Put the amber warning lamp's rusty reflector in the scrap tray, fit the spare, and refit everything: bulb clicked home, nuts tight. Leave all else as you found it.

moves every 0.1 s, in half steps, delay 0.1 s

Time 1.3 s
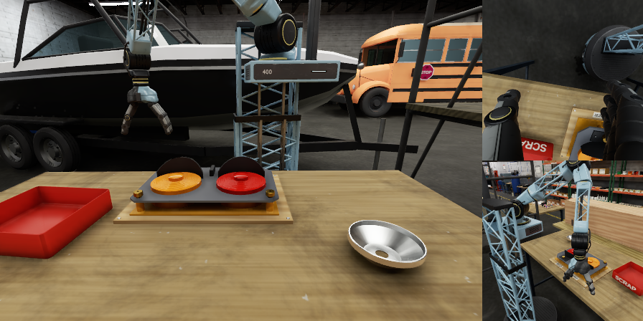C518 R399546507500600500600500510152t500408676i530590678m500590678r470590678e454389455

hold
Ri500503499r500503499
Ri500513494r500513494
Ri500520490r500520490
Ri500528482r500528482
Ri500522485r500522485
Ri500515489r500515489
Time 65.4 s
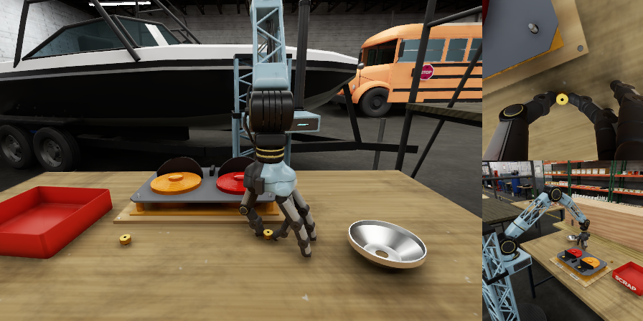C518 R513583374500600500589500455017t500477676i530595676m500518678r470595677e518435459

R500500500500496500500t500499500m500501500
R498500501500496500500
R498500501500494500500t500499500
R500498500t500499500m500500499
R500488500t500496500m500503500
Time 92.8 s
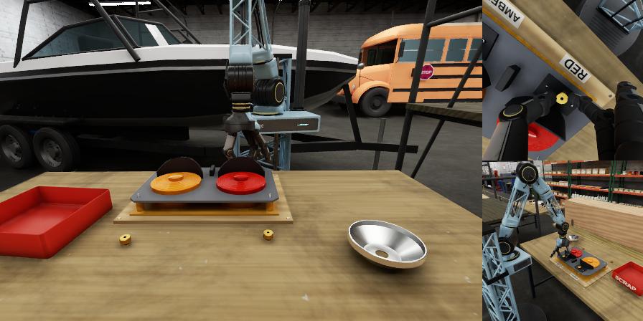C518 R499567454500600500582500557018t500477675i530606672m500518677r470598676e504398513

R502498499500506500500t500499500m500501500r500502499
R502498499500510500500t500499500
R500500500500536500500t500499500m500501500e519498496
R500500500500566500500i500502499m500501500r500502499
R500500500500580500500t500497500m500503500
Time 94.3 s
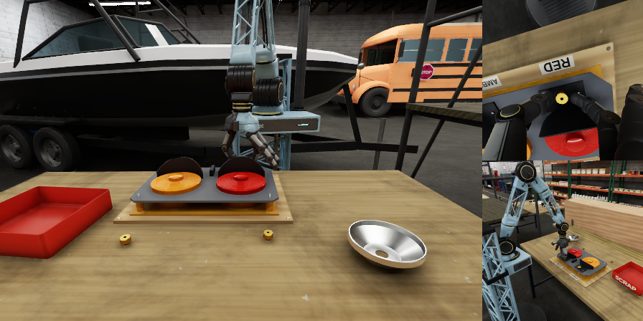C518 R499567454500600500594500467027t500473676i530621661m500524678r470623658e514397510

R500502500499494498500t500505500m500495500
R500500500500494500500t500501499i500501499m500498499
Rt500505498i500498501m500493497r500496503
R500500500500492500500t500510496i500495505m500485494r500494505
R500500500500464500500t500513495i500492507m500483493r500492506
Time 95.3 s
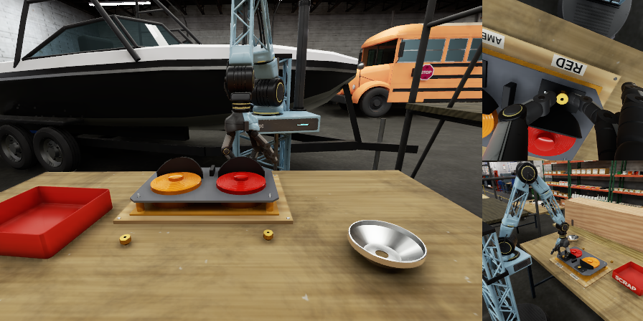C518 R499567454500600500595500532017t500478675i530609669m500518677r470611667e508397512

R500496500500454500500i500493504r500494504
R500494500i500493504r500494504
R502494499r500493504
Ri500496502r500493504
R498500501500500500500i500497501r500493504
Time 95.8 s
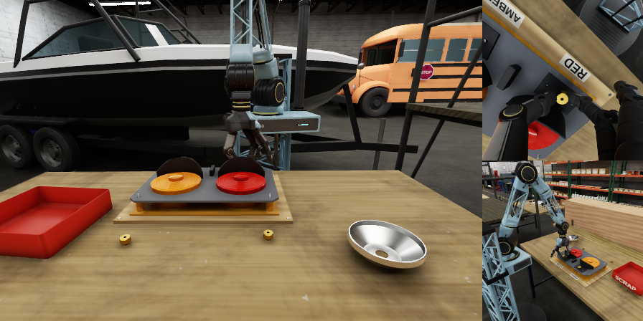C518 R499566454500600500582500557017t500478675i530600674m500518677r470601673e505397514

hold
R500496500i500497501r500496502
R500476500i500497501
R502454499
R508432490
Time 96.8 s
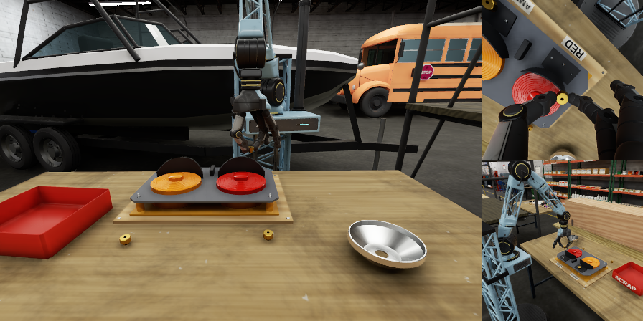C518 R508549441500600500582500557017t500478675i530595676m500518677r470594676e512394520

R562510409
R561520407499498498500
R559530411
R558538414
R556546415
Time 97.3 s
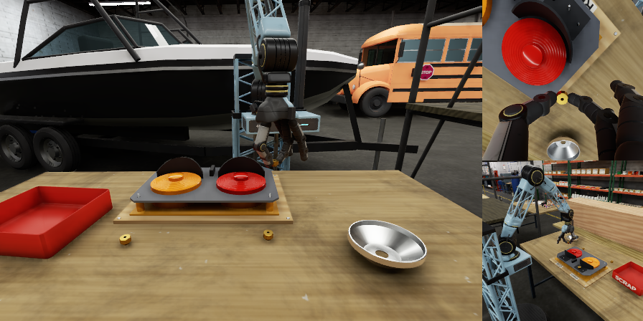C518 R524554417500600501581500558017t500478675i530595676m500518677r470594676e511402500

R556550418e520552416
R553554421e523554418
R551558422497498499500e523558421
R548562425
R545562431
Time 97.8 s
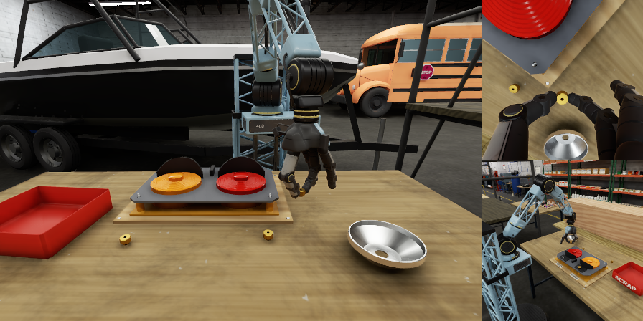C518 R538568395500600501581499559017t500478675i530595676m500518677r470594676e516417477

R537556445
R527546460
R513538478
R504532491
R499520498
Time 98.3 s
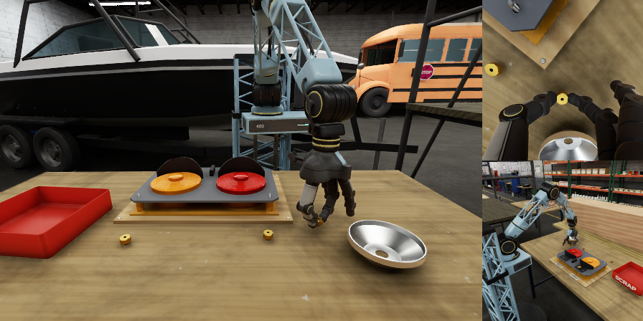C518 R546582384500600500581500559017t500478675i530595676m500518677r470594676e520431463

hold
hold
hold
R500500500500502500500t500509497m500487496
R500500500500504500500t500503499m500495499
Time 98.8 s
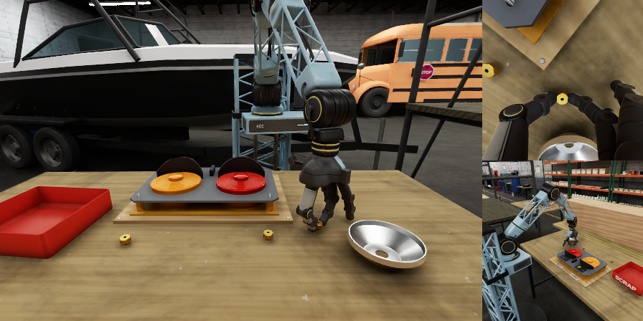C518 R545583384500600500581500559017t500478675i530595676m500518677r470594676e520432462

R500500500500504500500t500499500m500501500
R501500502500504500500
R501500502500504500500t500499500m500500499
R500498500500504500500t500499500m500500499
R500488500t500497500m500502500
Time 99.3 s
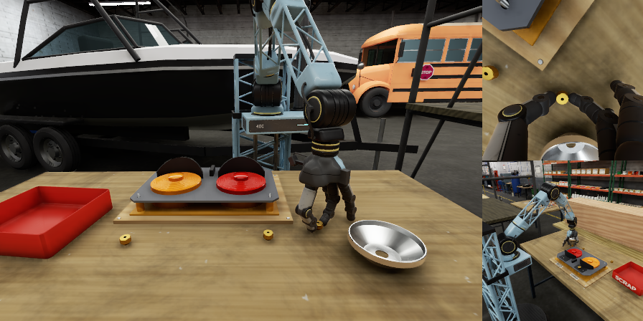C518 R546583384500600500583500555021t500476676i530595676m500521677r470594676e521432462

R498474501500502500500t500496500m500503500
R494456506500508500500
R484444512500520500500t500498500i500512494m500503500r500513494
R464436526502546499500i500520489r500517491
R445432540502568499500i500520488m500502501r500517490
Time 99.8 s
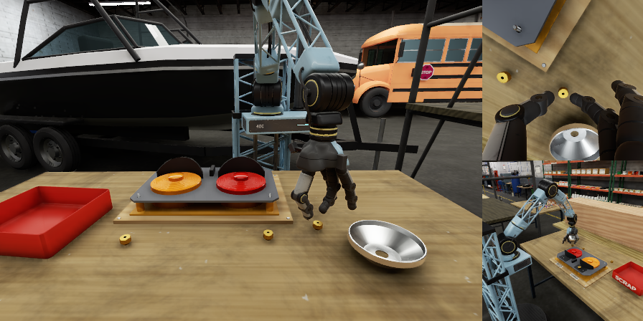C518 R543573386500600500589500545028t500472676i530600674m500524677r470600674e521426466

R433442547500582500500i500516489r500514490
R432456550500586500500i500512491r500513490
R432470550502588499500i500509493r500511491
R430478551502586499500r500508494
R430482551502586499500t500499500
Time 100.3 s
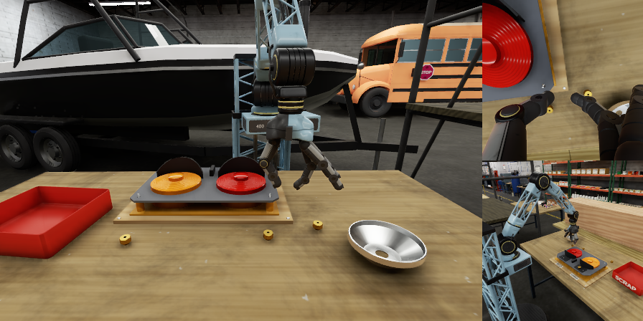C518 R526561398500600499595499470030t500472676i530624658m500526678r470621660e522412482

R431482548503586501500r500502498
R431480548503586501500
R432482550502586499500
R432480550500586500500
R430482551501588502500
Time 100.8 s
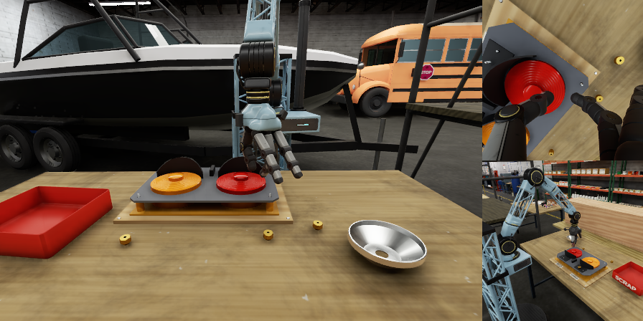C518 R507556412501600499544499410031t500472676i530624657m500526678r470624657e523405492

R433482552503586501500
R432482550502586499500
R432484550500586500500
R432486550501586502500
R432490550503586501500
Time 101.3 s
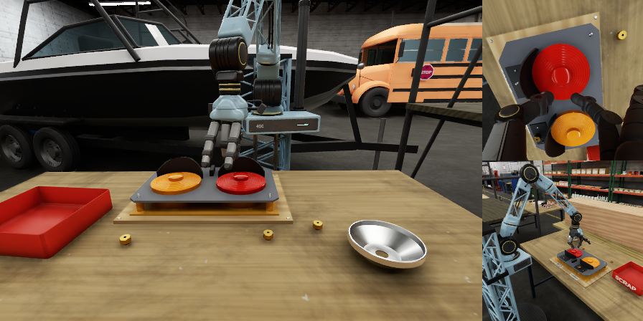C518 R489551425500600499465499406031t500472676i530624657m500526678r470624657e524401500

R431494548502586499500
R429498549500586500500
R430498551501586502500
R432498550501586502500e504502495
R432500550500588500500
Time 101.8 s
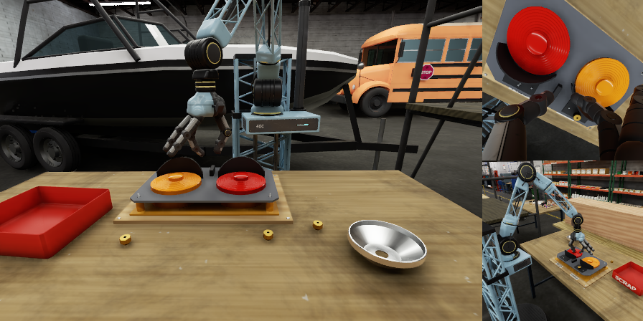C518 R471550439500600500408500461031t500472676i530624657m500526678r470624657e523399503

R432502550500588500500
R432506550501586502500
R434522549501584502500
R439536546500578500500
R454544532500554500500
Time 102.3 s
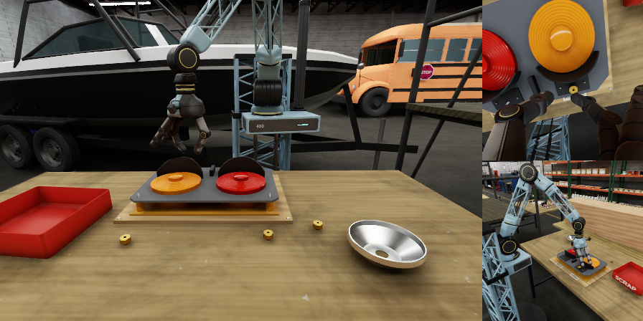C518 R453553452500600500408500540031t500472676i530624657m500526678r470624657e522401499

R475544517501530502500
R492528507501512502500
R499510503
hold
hold
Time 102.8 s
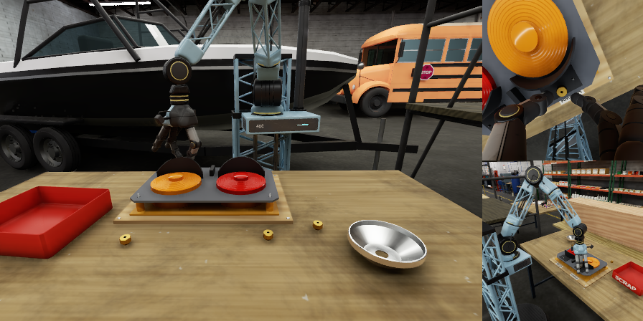C518 R448560456500600500419500558031t500472676i530624657m500526678r470624657e518406492

hold
hold
R502516499
R504532500
R502536499
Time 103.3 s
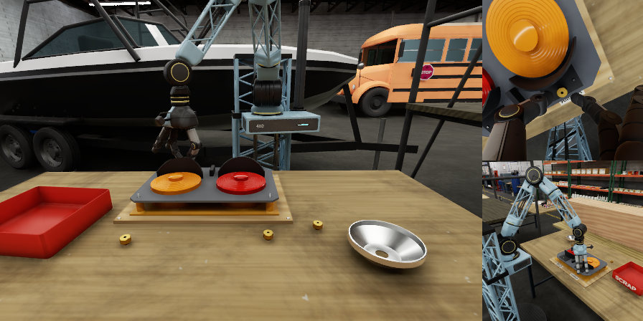C518 R449562456500600500419500558031t500472676i530624657m500526678r470624657e518406491

R500528500
R501516502
hold
R500500500
hold
Rt500501500m500498500
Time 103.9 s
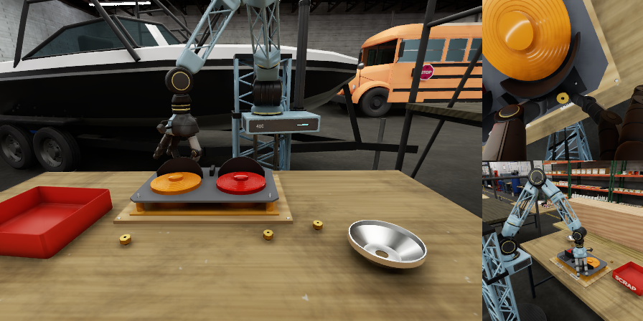C518 R449567456500600500418500558031t500472676i530624657m500526678r470624657e516409488

Rt500505500m500495500
R500500500500498500500m500495500
R500500500500496500500m500495500
R500500500500494500500t500504500m500496500
Rt500503499m500494498r500499501
R500498500500490500500t500509497i500497503m500485494r500496504
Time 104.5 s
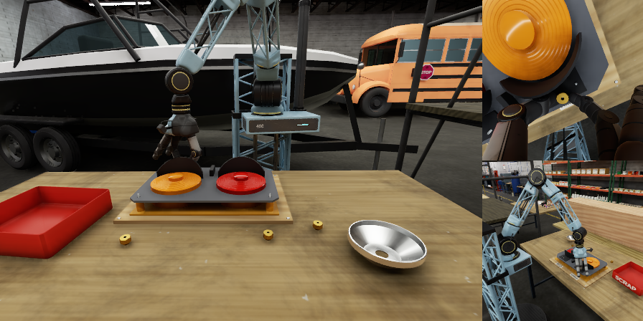C518 R449567456500600500417500556021t500476676i530624657m500521678r470624657e515409488

R499498498500464500500t500514494i500493506m500476489r500493506
R500498500500438500500t500515494i500491508m500475489r500492506
R502498499500424500500t500516494i500492507m500474489r500492506
R502498499500422500500i500492506m500475489r500492506
R502498499500422500500i500492505r500492505
